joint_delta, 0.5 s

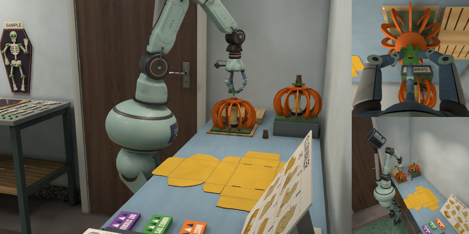R joints -30 10 122 -7 42 -16, 331 191 987, 1 -1 -100, 63 78 0, 36, tips 0 -24 145, 25 14 145, -23 12 145. Torso joints 277. Base. Camera 368 -1723 1307, -17 96 -24, 99 17 -1

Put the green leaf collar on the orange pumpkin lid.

R500515504490481516485t500507497i488494495m511494495 B500500500
